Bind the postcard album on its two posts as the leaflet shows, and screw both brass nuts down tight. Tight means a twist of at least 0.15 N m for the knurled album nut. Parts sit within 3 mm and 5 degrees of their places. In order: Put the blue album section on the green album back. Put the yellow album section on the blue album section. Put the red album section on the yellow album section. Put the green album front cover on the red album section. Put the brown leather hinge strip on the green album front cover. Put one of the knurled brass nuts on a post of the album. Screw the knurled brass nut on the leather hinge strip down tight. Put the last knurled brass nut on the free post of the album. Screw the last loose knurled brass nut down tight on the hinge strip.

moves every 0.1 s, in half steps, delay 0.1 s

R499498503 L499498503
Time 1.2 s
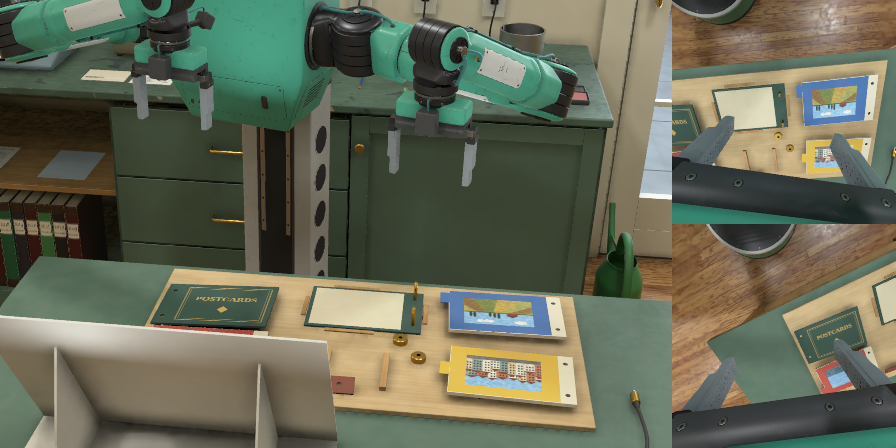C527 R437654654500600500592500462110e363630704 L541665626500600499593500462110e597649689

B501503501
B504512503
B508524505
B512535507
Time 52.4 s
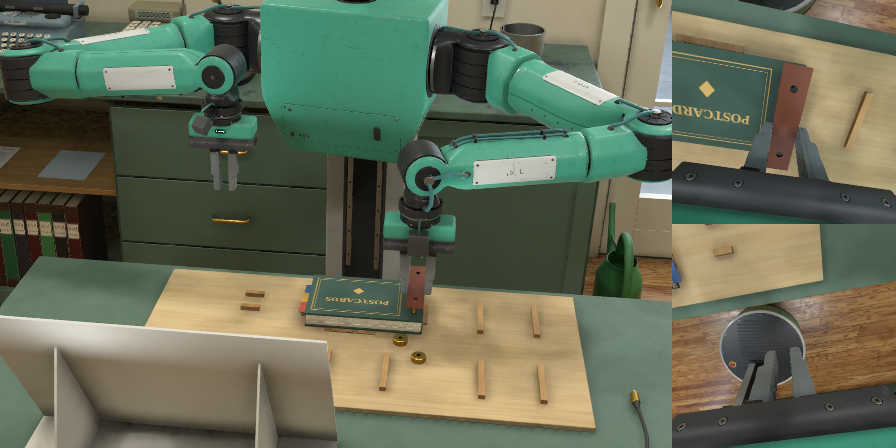C527 R455689665500600501401500512015e368646693 L536709612500600500599500488027e628650628

hold
L499502503498498501500
L499504503496498502500
L499504503496498502500
L499504503
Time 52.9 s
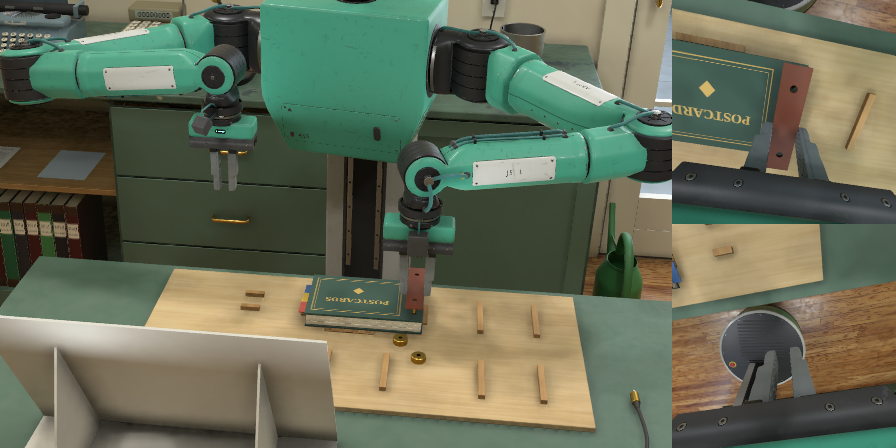C527 R455689665500600501401500512015e368646693 L536710612499600498599500489027e628651628

L499506503
L501508502
L501508502
L501510502
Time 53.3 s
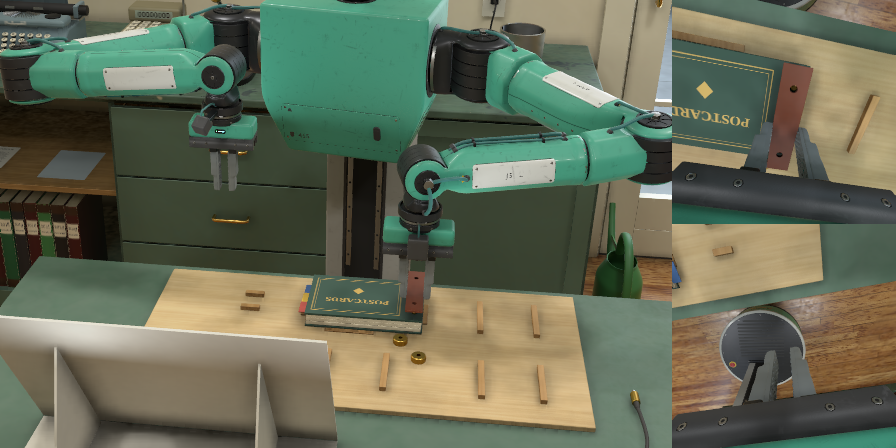C527 R455689665500600501401500512015e368646693 L536712612499600498599500489027e628651628

L499514503
L499514503
hold
L502502504
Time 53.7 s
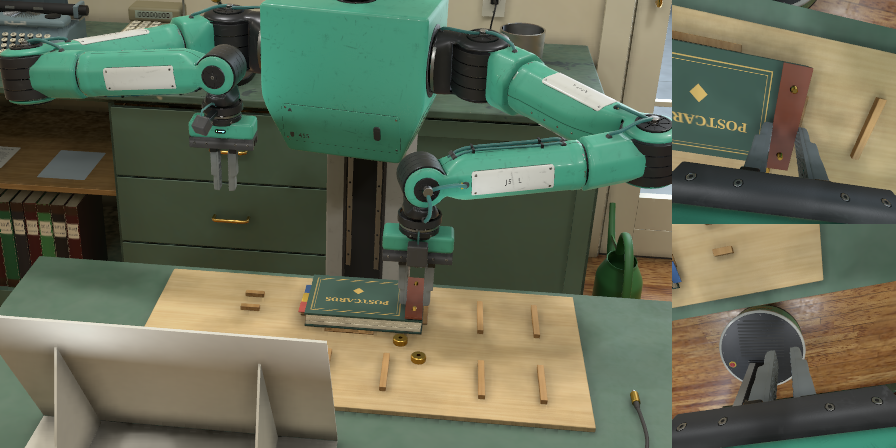C527 R455689665500600501401500512015e368646693 L536715612499600498599501489027e628653628

hold
L501500502
hold
hold
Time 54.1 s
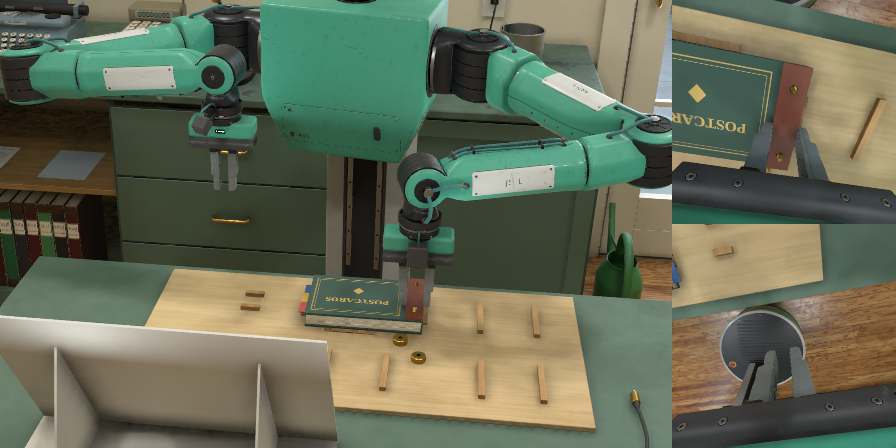C527 R455689665500600501401500512015e368646693 L536715612499600498599501489027e628653628

L498498501
hold
L499498503
hold
L501500502
L501502502
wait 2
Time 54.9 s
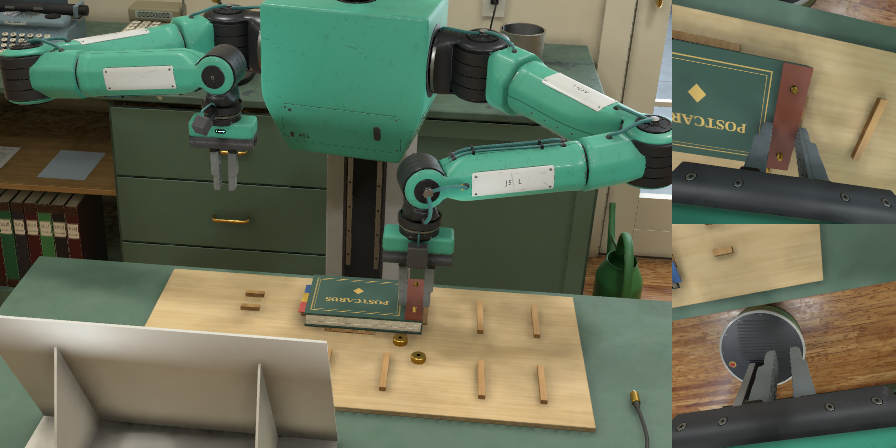C527 R455689665500600501401500512015e368646693 L536715612499600498599501489027e628653628

hold
L499498503500500500514
L499498503500500500513
hold
hold
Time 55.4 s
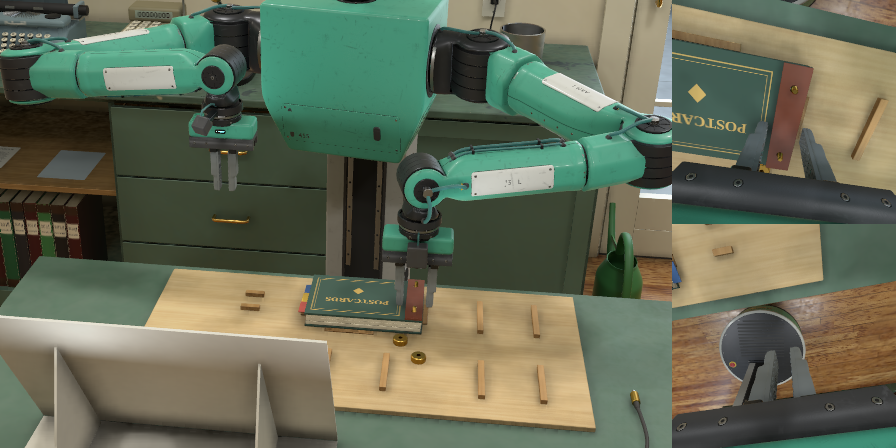C527 R455689665500600501401500512015e368646693 L536715612499600497599501489040e628653628

L501496502
L501480502
L500464496500494500500
L500464470500468500500
L499472442502440499500
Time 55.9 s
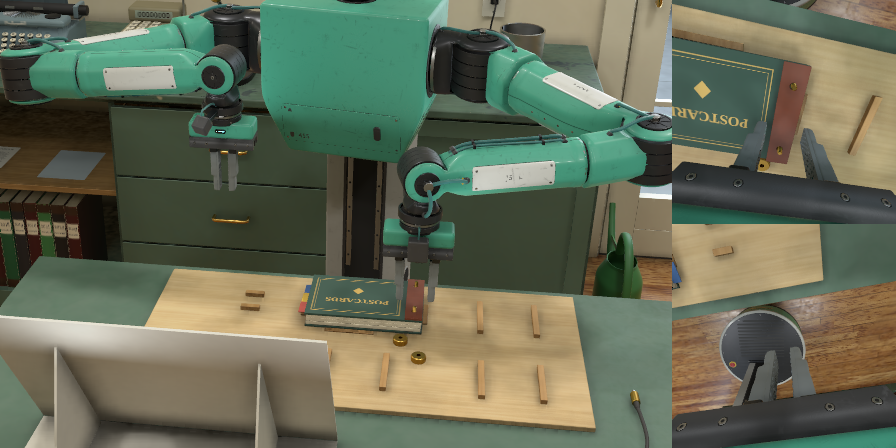C527 R455689665500600501401500512015e368646693 L536711611499600498600501491040e628652628

L498488420503422501500e476494484
L498500409501414502500e473500483
L499504413500416500500e473502483
L498506425500424500500
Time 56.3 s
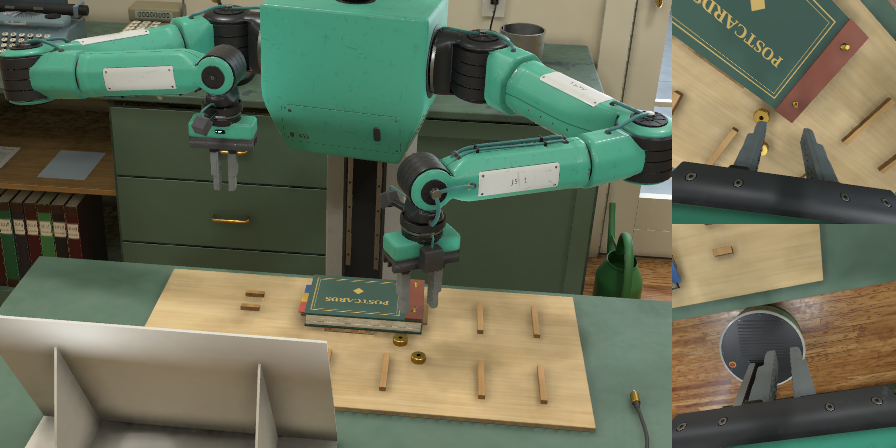C527 R455689665500600501401500512015e368646693 L535708595500600499590501544040e624651625

L498504444500444500500
L500500465500464500500
L499498483498482501500
hold
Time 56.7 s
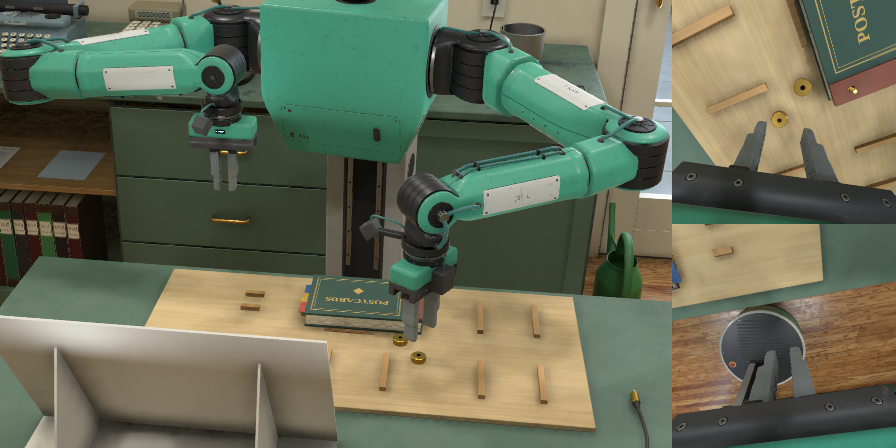C527 R455689665500600501401500512015e368646693 L535710582500600501562499579040e619652623

hold
L501506502
L501516502
L499528503
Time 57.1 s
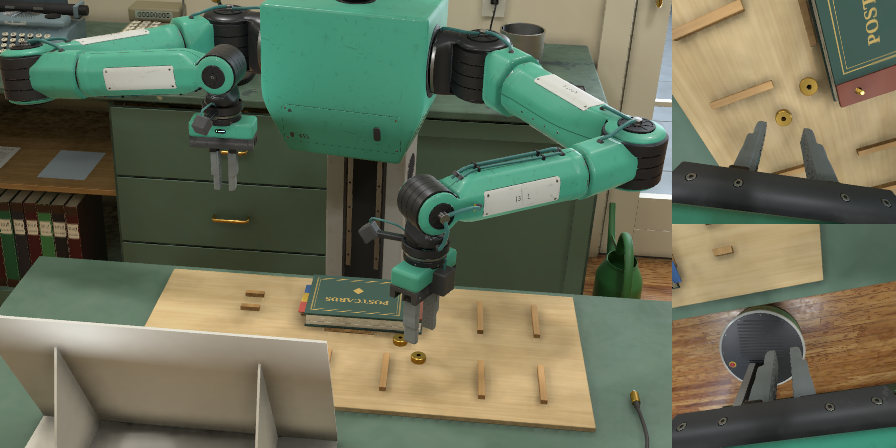C527 R455689665500600501401500512015e368646693 L535710581499600500560500580040e619652622

L499534503
L499532503
L499528503
L499522503
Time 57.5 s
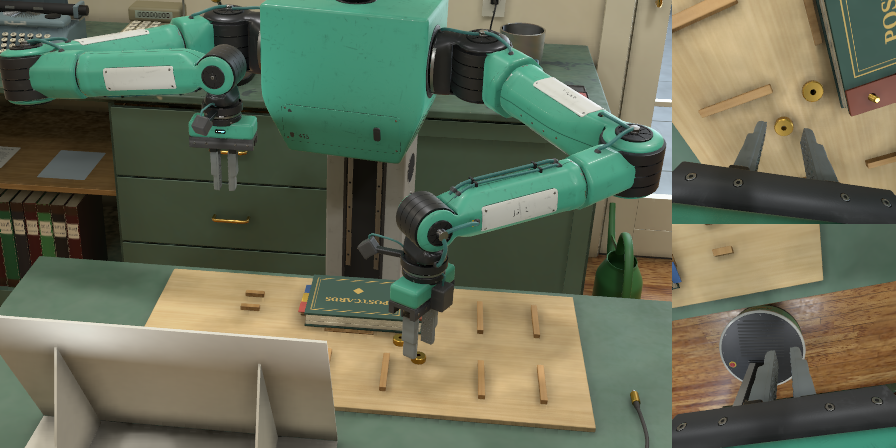C527 R455689665500600501401500512015e368646693 L535717581499600500560500580040e618655622

L501514502
hold
L501500502
L498498501500500500460
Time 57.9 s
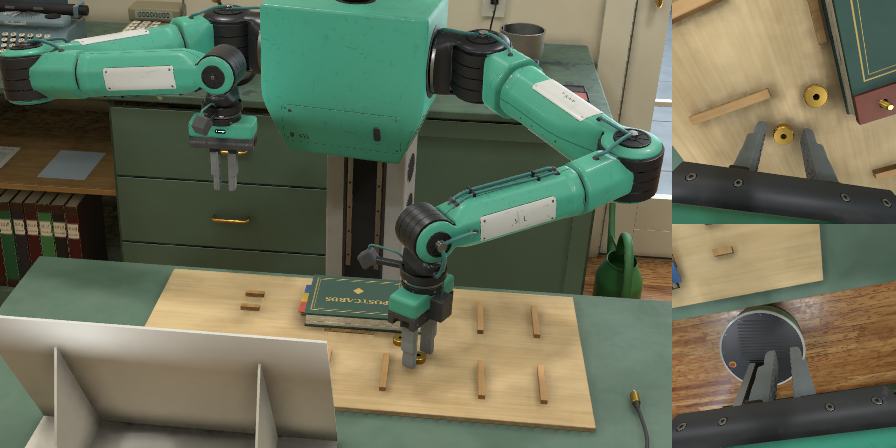C527 R455689665500600501401500512015e368646693 L535721581499600500560500580040e618657623

hold
hold
L501498502
hold
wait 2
